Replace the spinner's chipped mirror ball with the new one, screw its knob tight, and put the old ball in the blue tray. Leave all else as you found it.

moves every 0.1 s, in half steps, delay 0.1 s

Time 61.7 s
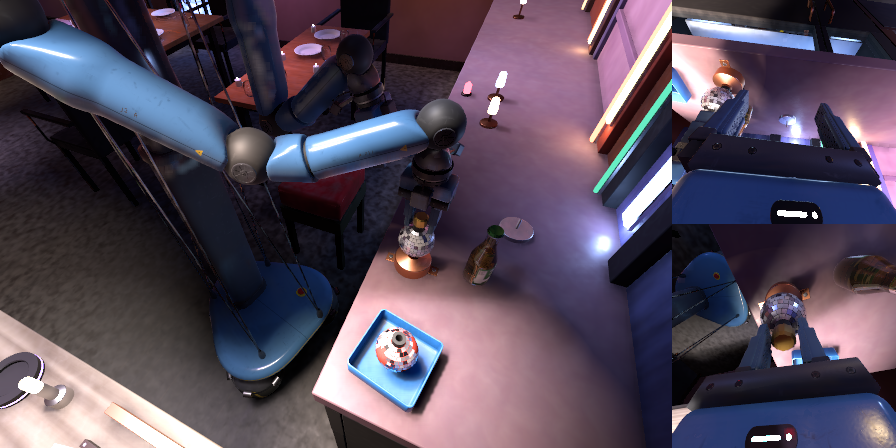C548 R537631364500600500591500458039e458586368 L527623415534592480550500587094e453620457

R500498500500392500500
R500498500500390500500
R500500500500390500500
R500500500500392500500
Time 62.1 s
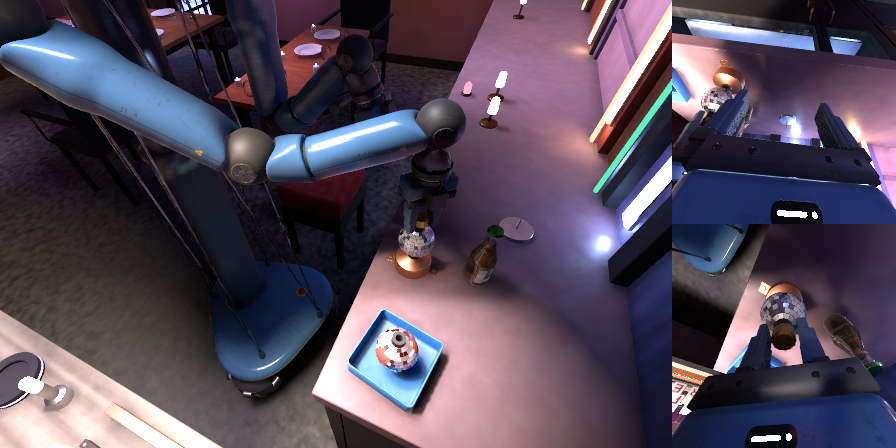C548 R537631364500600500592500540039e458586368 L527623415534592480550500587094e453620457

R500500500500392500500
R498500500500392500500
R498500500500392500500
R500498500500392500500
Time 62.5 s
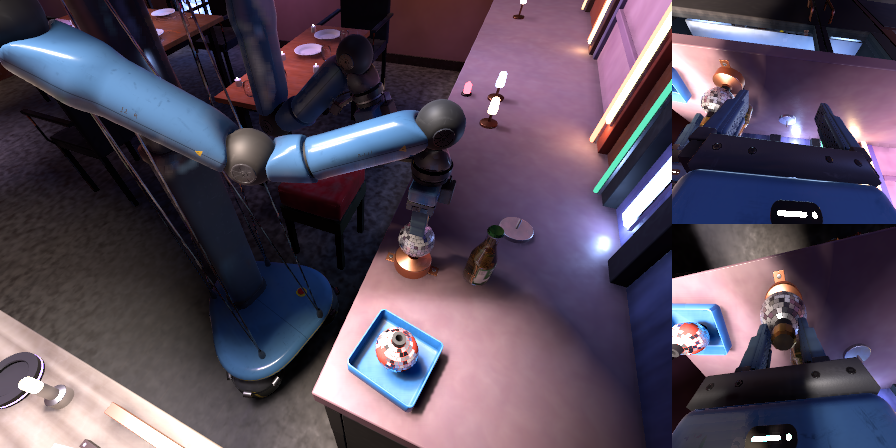C548 R537631364500600500522500597039e458586368 L527623415534592480550500587094e453620457

R500498500500392500500
R500500500500390500500
R500500500498390500500
R500498500498392500500
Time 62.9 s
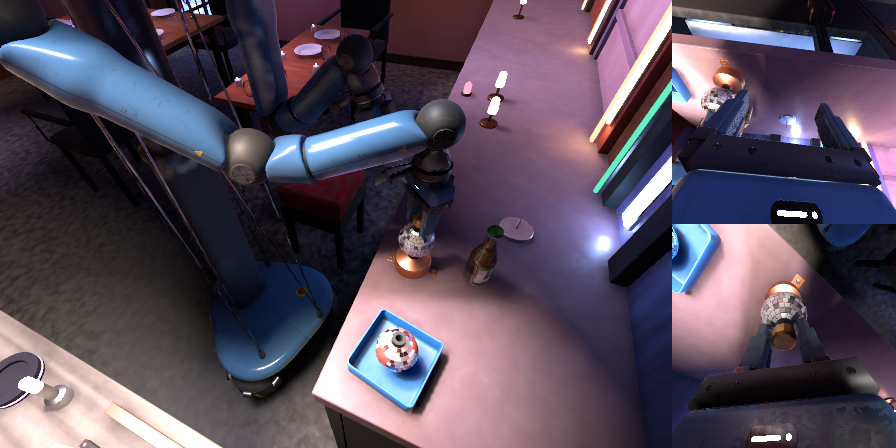C548 R537631364500600500442500582039e458586368 L527623415534592480550500587094e453620457

R498500502500392500500
R498500502500392500500
R500500500500392500500
R500500500500392500500
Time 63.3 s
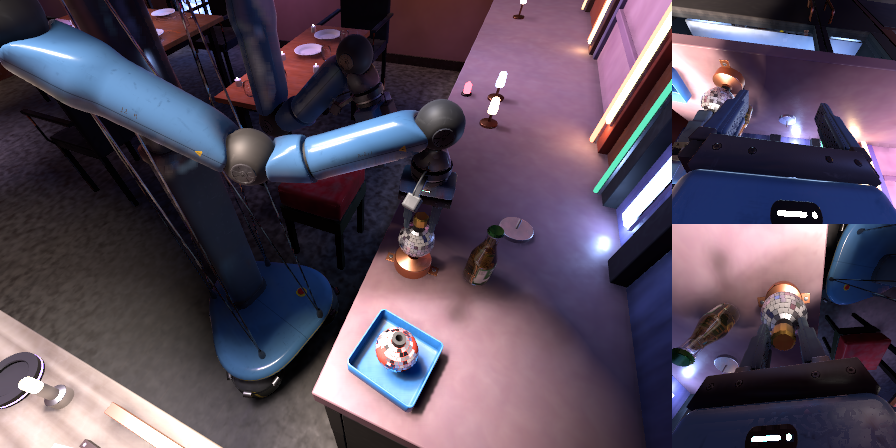C548 R537631364500600500403500523039e458586368 L527623415534592480550500587094e453620457

R500498500500390500500
R500498500500390500500
R500500500500392500500
R498500500500392500500
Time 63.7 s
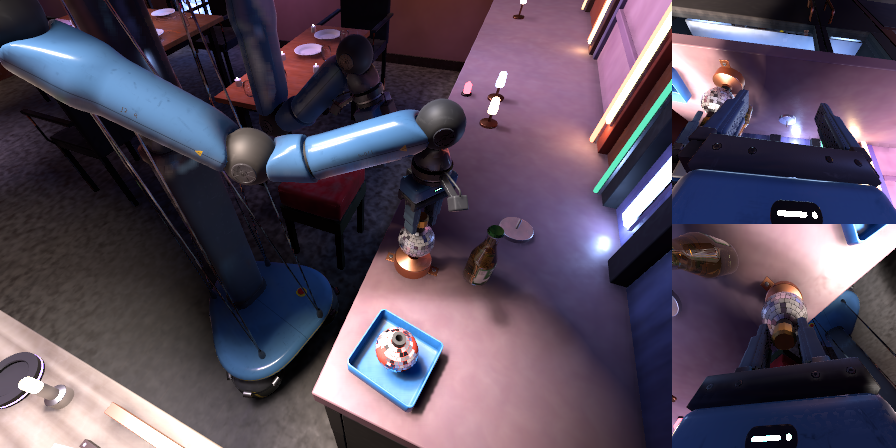C548 R537631364500600500418500443039e458586368 L527623415534592480550500587094e453620457

R498498500500400500500
R500500500500438500500
R500500500500478500500
hold
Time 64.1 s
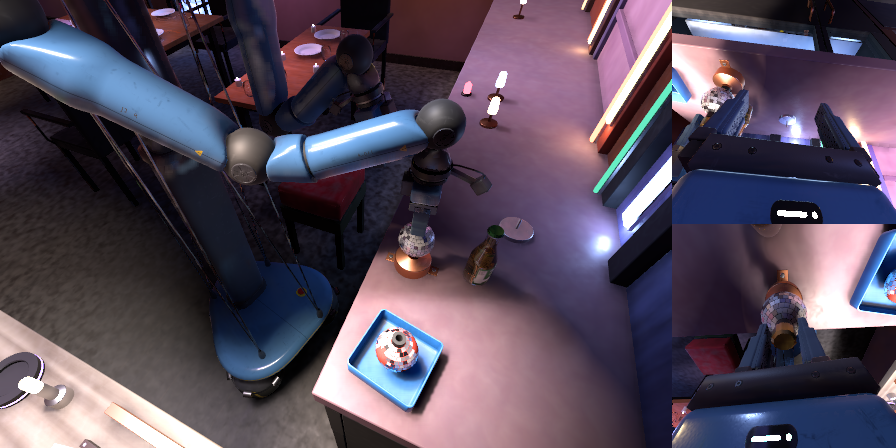C548 R537631364500600500474500404039e458586368 L527623415534592480550500587094e453620457

R500500500500500500461
hold
hold
hold
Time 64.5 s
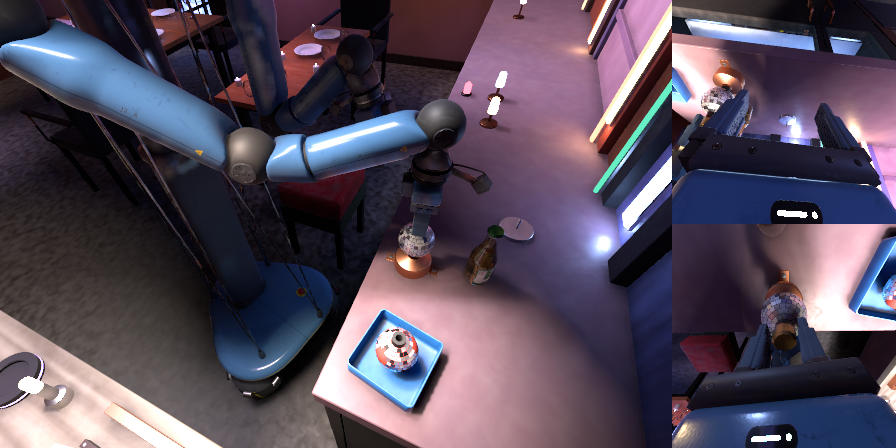C548 R537631364500600500474500403029e458586368 L527623415534592480550500587094e453620457

hold
hold
R500498502500508500500
R500498502500548500500
R500498502500588498500
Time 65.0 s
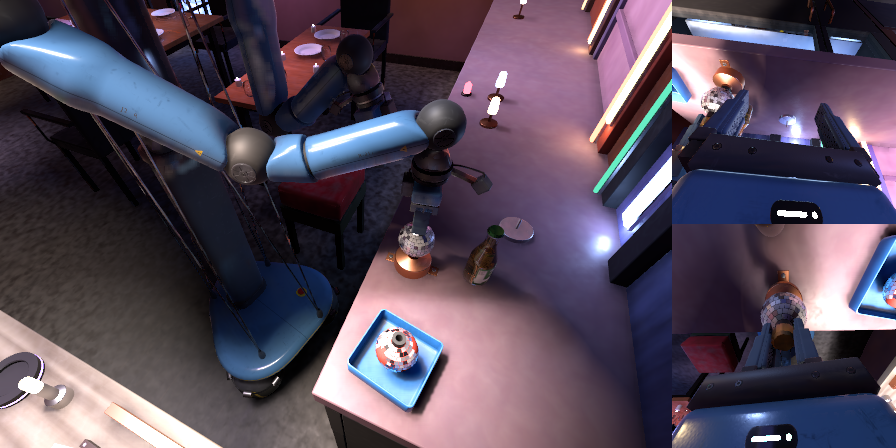C548 R537631364500600500472500404029e458586368 L527623415534592480550500587094e453620457

R500498500500604498500
R500498500500608500500
R500498500500610500500
R500498502500610500500
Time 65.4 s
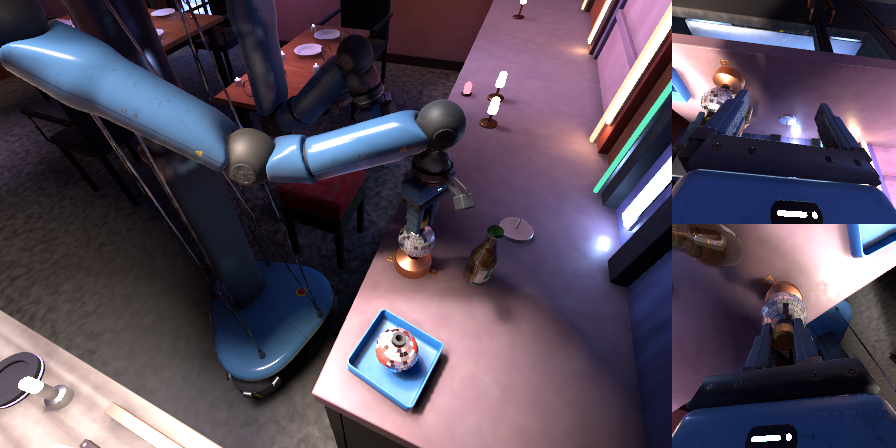C548 R537631364500600500414500448029e458586368 L527623415534592480550500587094e453620457

R498498502500608500500
R498498502500608500500
R498498502500608500500
R498498502500608500500
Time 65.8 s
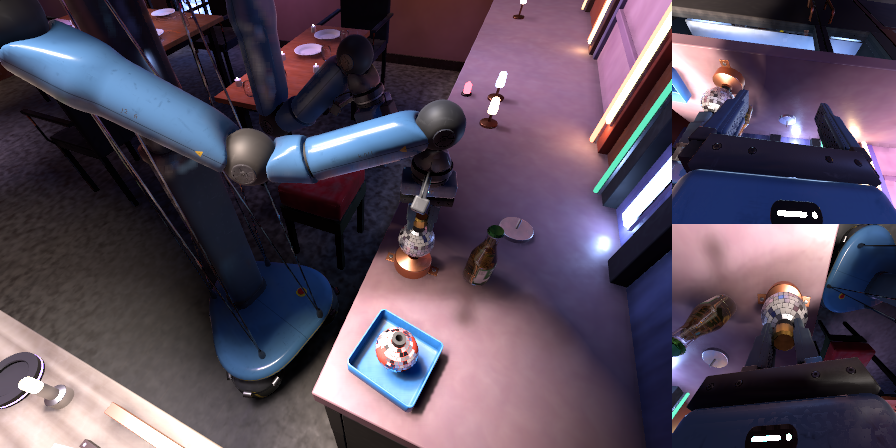C548 R537632364500600500404500529029e458586368 L527623415534592480550500587094e453620457

R498498500500610500500
R498498500500610500500
R498498502500608500500
R498498502500608500500
